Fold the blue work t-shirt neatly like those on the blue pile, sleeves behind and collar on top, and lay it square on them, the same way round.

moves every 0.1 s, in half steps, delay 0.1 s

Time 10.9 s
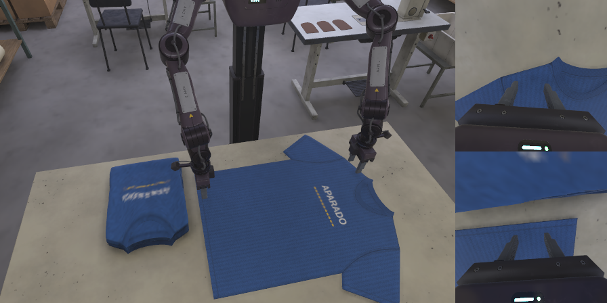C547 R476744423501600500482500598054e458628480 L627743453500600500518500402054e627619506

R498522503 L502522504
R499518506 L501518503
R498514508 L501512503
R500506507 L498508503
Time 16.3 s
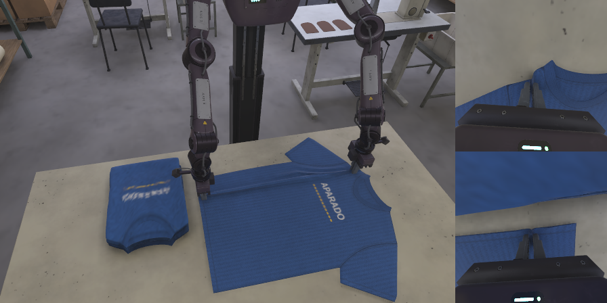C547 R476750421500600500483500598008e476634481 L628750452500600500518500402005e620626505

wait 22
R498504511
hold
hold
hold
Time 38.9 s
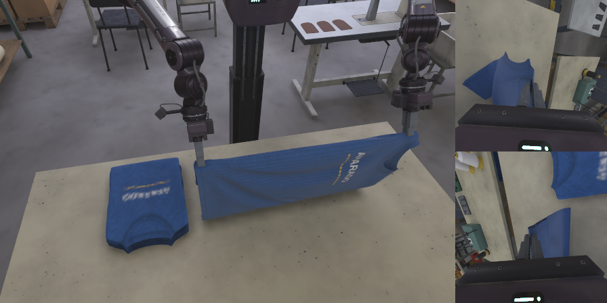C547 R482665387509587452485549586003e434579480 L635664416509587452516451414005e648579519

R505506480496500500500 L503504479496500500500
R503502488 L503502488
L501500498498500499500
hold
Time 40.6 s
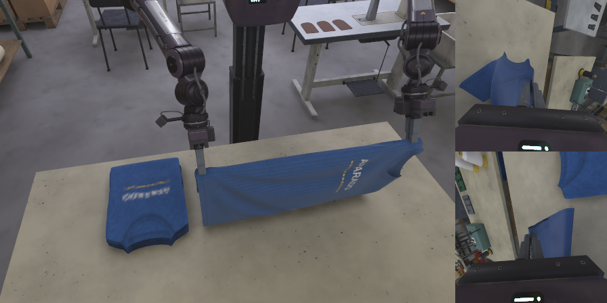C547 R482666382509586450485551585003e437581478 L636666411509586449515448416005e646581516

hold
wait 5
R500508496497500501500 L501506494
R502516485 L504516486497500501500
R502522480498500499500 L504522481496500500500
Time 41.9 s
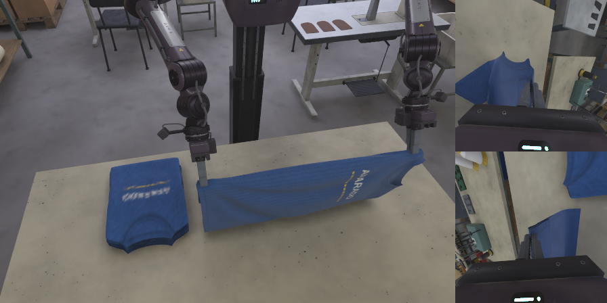C547 R484673376510585448485553584003e442585475 L637672405509585448515447417005e642584512

R502520485496502500500 L502520485e478522478
R502520485 L505520484497500501500e476522474
R502520485497500501500e532520484 L505522484496500500500
R504522486e537518485 L504522486
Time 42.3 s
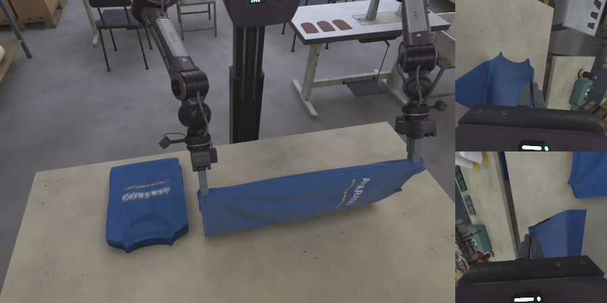C547 R484678372509584447486554583003e446588473 L638677401510584446515446417005e639587508

R502520485496500500500 L503520488
R503522488 L502522489497500498500
R502522489496500500500 L501520487
R502522489 L503524488496500500500
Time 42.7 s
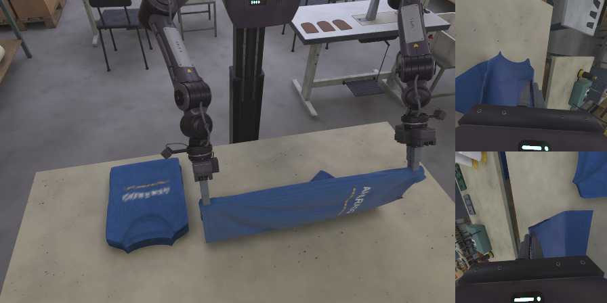C547 R485683368510583445485556582003e451592471 L639683397510583445514444419005e636591505

R500520488497500498500 L503520488
R501512494 L500512496
hold
hold
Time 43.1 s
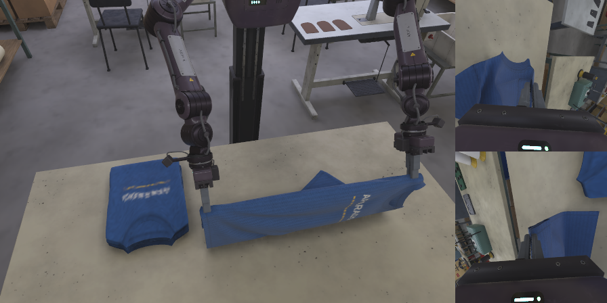C547 R485688366510582444486557581003e454596470 L639687394510582444514443419005e633596503

hold
hold
L501498503
hold
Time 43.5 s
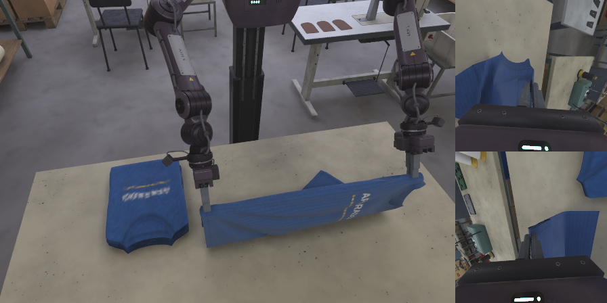C547 R485687366511582444486557581003e454596470 L639687395510582443514443419005e633595503

hold
hold
hold
hold
hold
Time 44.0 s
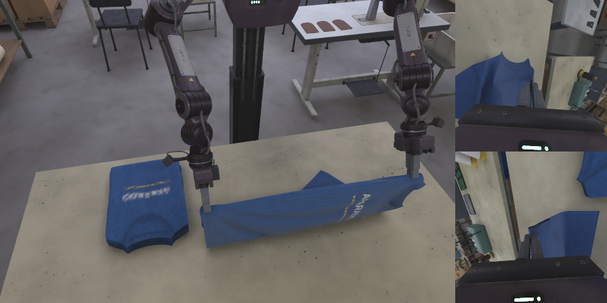C547 R485687366510582444486557581003e454596470 L639687395510582444514443419005e633596503

hold
hold
hold
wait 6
R496506514 L498506515
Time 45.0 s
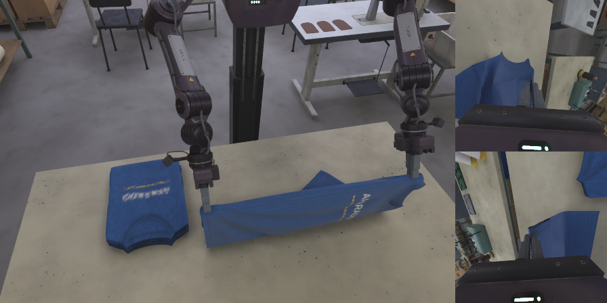C547 R485687366511582444486557581003e454596470 L639687395510582444514443419005e633596503

R495516525 L496516523
R494520529 L495520527
R495520527 L494520529
R495520527 L494520529
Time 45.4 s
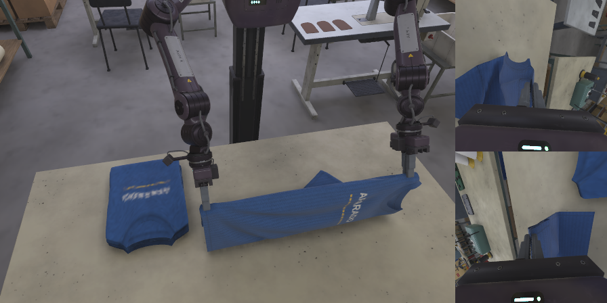C547 R485691370510582444486557581003e451597471 L638691399510582443514443419005e635596505

R494520526 L495520527498500499500
R494520529497500501500 L495520527
R494520529 L497520528
R495518527 L495518527497500501500
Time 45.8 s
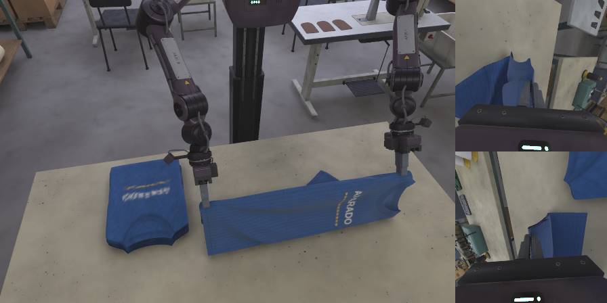C547 R484696376510582443486558580003e447598473 L637696404510582443514442420005e639598508

R494518529498500499500 L495516527
R494518529 L494518529498500499500
R494518526 L495520527
R495520525498500499500 L495522527498500499500
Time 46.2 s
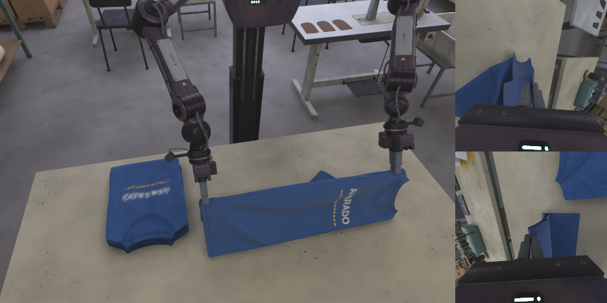C547 R483700381511581442486559580003e443599475 L636700410511581442514441420005e642599511

R496520526 L496520526
R495520527497500501500 L496520526
R495520527 L496520526e499508502
R494522526 L495520527497500501500e501508503
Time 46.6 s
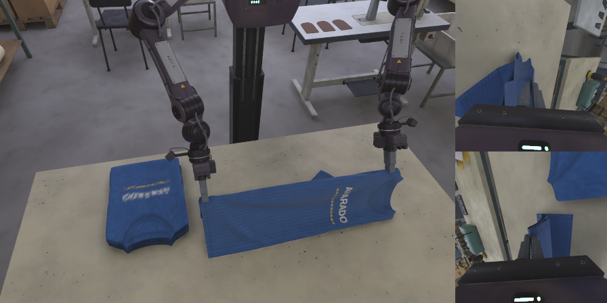C547 R482705386511580441486560579003e440601476 L635705415511581442514441421005e643601514

R495520525e494520506 L495520525e502516508
R495520525498500499500 L496522526498500499500e505524512
R495520525 L496520526
R496520526 L496520526
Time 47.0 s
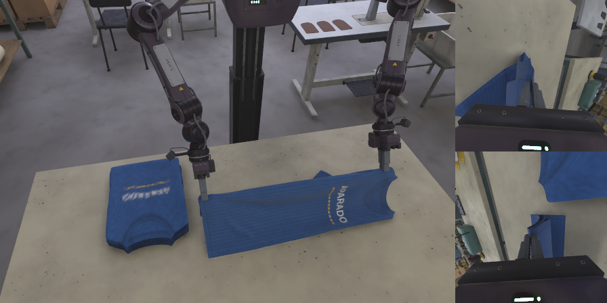C547 R481710391511580441486560579003e438604478 L635710419511580441514440421005e645604516

R496520526 L495520525
R494520526497500501500 L495520525498500499500
R494522526 L495520525
R496522526498500499500 L495522527497500501500
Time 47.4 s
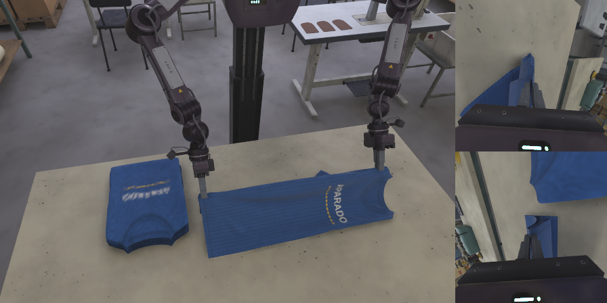C547 R480715397511580440486561578003e436606480 L633715425511580440514439422005e646606518

R495520525 L496520526
R494520526 L496522526498500499500
R495518525497500501500 L496518523
R498512515 L497510517
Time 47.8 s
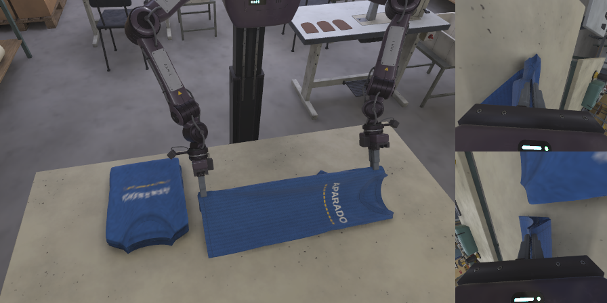C547 R479720401511579440486561578003e435609481 L633719429511579440514439422005e647608520

hold
hold
hold
hold
L499498502
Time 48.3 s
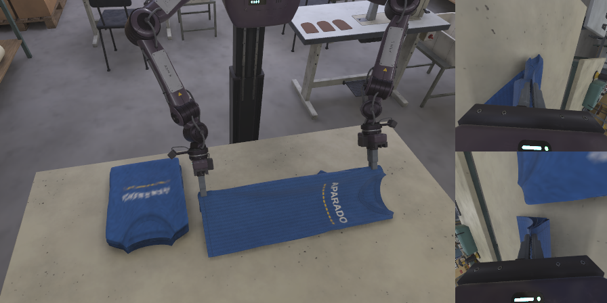C547 R479722403511579439486562578003e434610482 L632721431511579440514438422005e647609521

L500498500
hold
hold
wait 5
R501486494 L500486496
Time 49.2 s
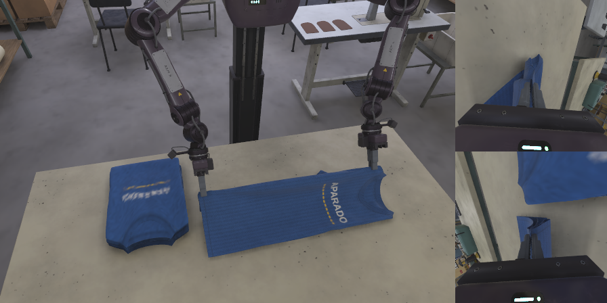C547 R479722403511579439486562578003e434609482 L632721431511579439514438422005e647609521

R503474483501500498500 L503474488
R504470477503500499500 L503468483502500501500
R503472479 L502470485
R503472479 L505470484
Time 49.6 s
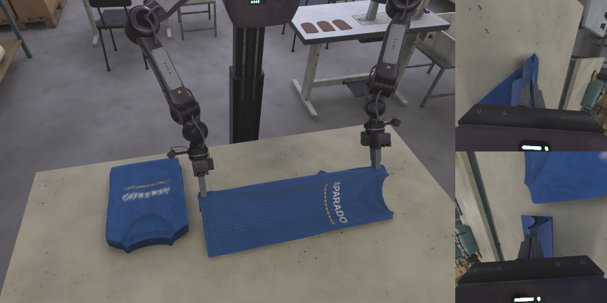C547 R480717399511580440486561578003e435608481 L633716428511579440514439422005e647607520

R503472479502502501500 L504470486
R503472479e518486485 L502470485503500499500
R503470479 L502470485e491484483
R503470479502500501500 L505470484
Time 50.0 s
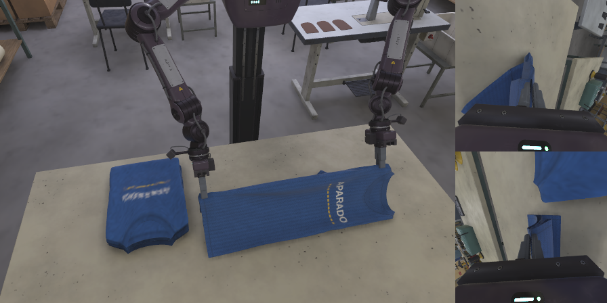C547 R481712394511580441486560579003e436605479 L633711424511580441514440421005e648604520

R503472479 L505470484
R502472480 L501470487502500501500
R501470482500500500500 L502470489
R502470485 L502470492
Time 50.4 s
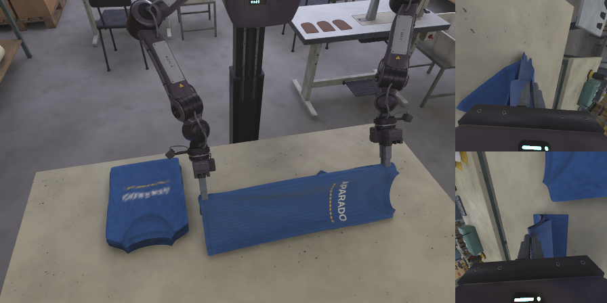C547 R481705388510581442486559580003e438602478 L634704420510581442514441420005e647601518

R502472485 L501470494
R502472485500500500500 L501470494
R503472488 L501472494
R503472488502500501500 L501472494
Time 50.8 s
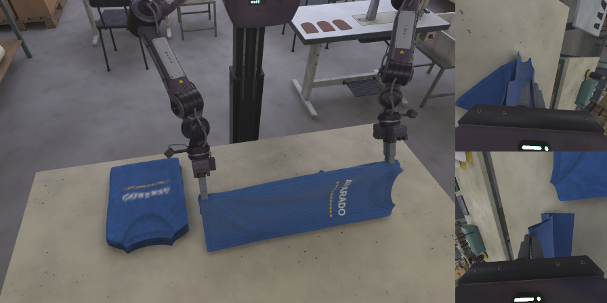C547 R482699384510581443486558580003e439600477 L635698418510581442514441420005e648599519

R503472488 L502472497503498499500
R503472488 L501470494
R501472487 L502470492
R501472487500500500500 L501472494
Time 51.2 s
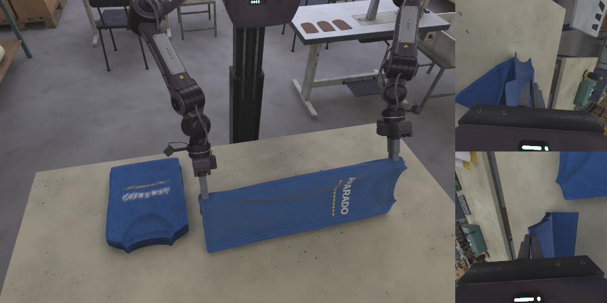C547 R483694381510582443486558580003e440598476 L635692416511582443515442420005e648596519

R500474488 L500474496e493488489
R501482494 L501482498
hold
L501496503500500500500
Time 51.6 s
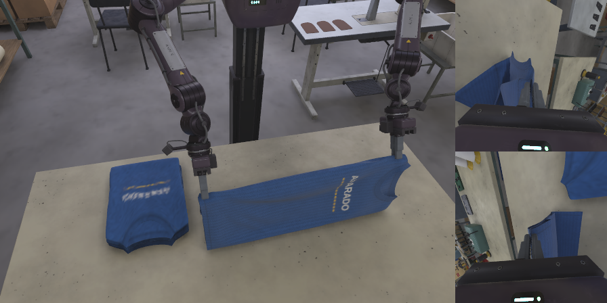C547 R483690378510582444486557581003e441596475 L635688415511582443515442420005e648593518

hold
hold
hold
hold
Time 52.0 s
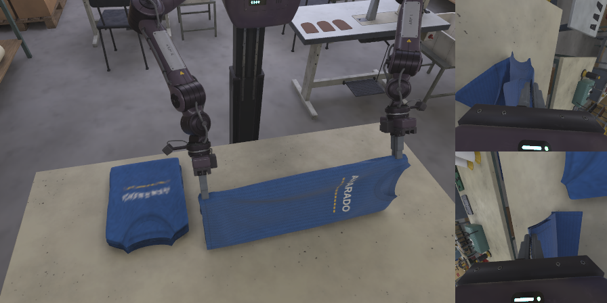C547 R483690378510582443486557581003e441596475 L635688415511582443515442420005e648593518

hold
hold
hold
hold
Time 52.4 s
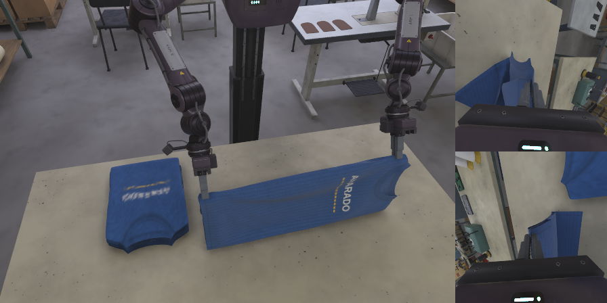C547 R483690378510582443486557581003e441596475 L635688415511582443515442420005e648593518

hold
hold
hold
hold
hold
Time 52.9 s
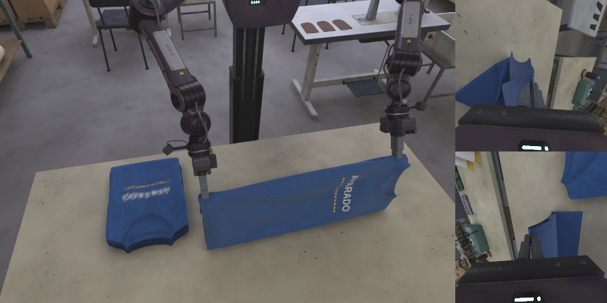C547 R483690378510582443486557581003e441596475 L635688415511582443515442420005e648593518

R497502512 L497504512
R494508522 L497510521
R494510526 L496512526
R494510526e496500502 L495510525
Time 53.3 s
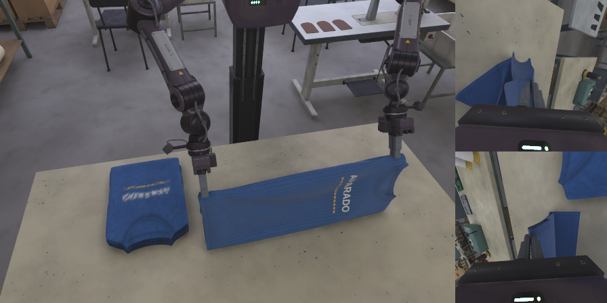C547 R483691380510582443486557581003e439596476 L635689417511582443515442420005e649594519

R496510526498500499500 L496512523498500499500
R496512523 L497514521
R496516523 L496516523
R496516523 L496518523
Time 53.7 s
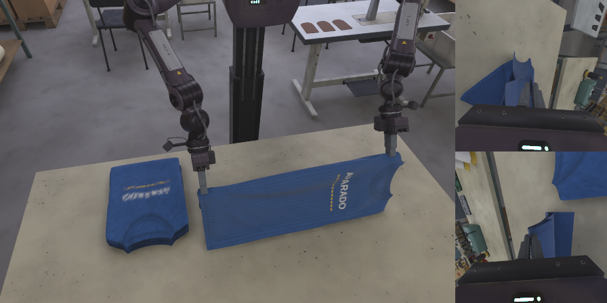C547 R482694386510581443486558580003e437596478 L634693422511581443515442420005e650595522

R493516524 L497518521497500501500
R495516525497500501500 L496516523
R496516523 L497518524
R497518521 L497520521
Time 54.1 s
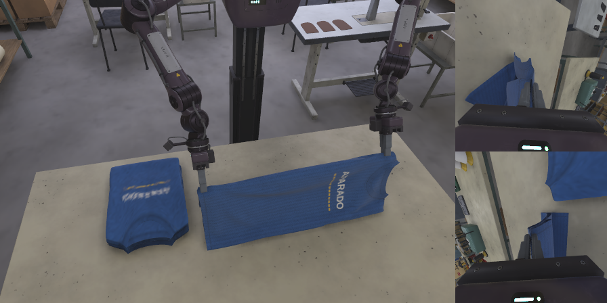C547 R481698391510581442486559580003e434598480 L633697426511581442515441420005e652597524

R495520520498500499500 L498520520498500499500
R497520521 L497520521
R497520521 L497520521
R496518519 L498518520
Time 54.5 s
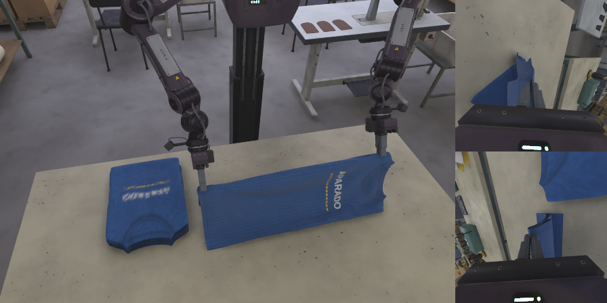C547 R480703395511581442486559579003e432600481 L632702430511581442515441421005e652599526

R497510512 L497512512
hold
L499498502
hold
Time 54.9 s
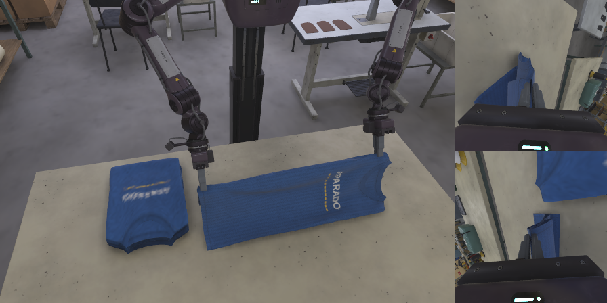C547 R480705397511581442486559579003e432601482 L632704432511581442515441421005e652600526

hold
L501496503498500499500
hold
hold
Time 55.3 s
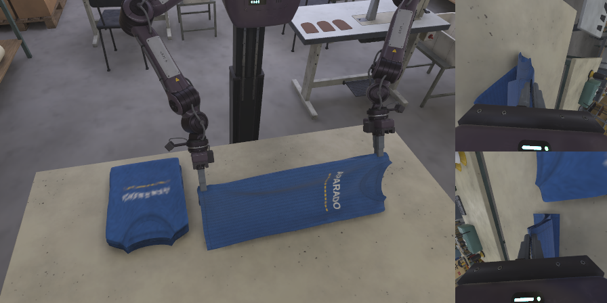C547 R480705396511581442486559579003e432601482 L632704432511580441514440421005e652600526

L499498502
hold
hold
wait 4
R497510510 L498510511
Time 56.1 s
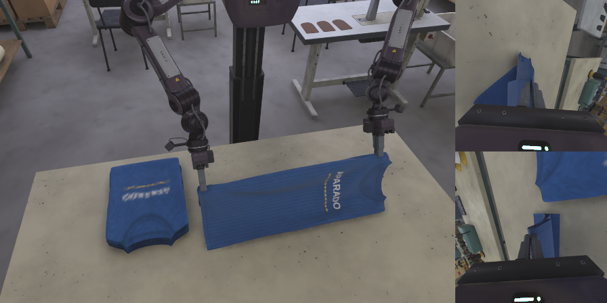C547 R480705396511581442486559579003e432601482 L632704432511580441514440421005e652600526

R496520519498500499500 L496520519
R496526523 L497526521497500501500e496510495
R497524521497500501500 L498524522
R497524521497500501500e506508497 L497524521498500499500
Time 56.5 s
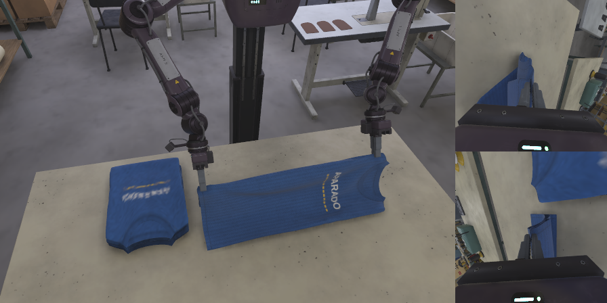C547 R480708399511580441486560579003e431603482 L632707434511580441515440421005e652601527

R497524521 L497526521e499528509
R496522519498500499500 L497526521498500499500e499526509
R495524520498500499500 L498524522
R495524520e498522508 L497524521
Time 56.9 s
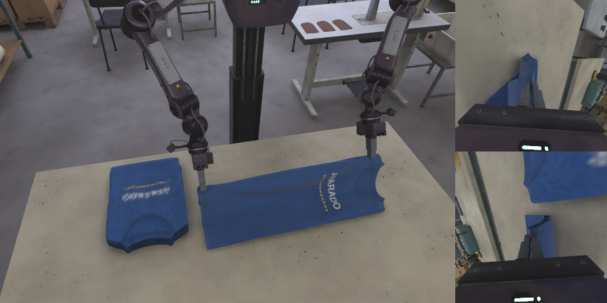C547 R479715403511580440486561578003e432605483 L631714439511580440514439422005e653605529

R495524520497500501500e496526511 L495524520497500501500
R495526520 L497526521
R497526521498500499500 L497524521498500499500
R498524522498500499500 L497524521498500499500
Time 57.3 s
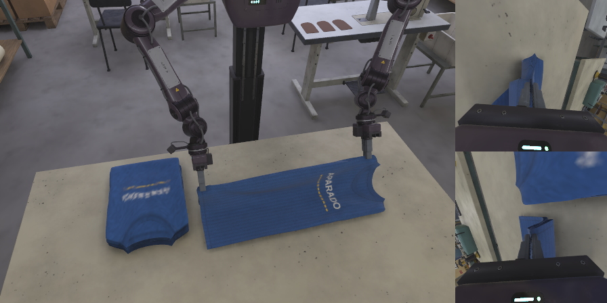C547 R478721407511579440486561578003e431609485 L630720443511579439515438423005e652608529

R496524523 L497524521
R496524523498500499500 L496526523498500499500
R497524521496500500500 L497526521497500498500e495526509
R496526523 L497526521e496528511
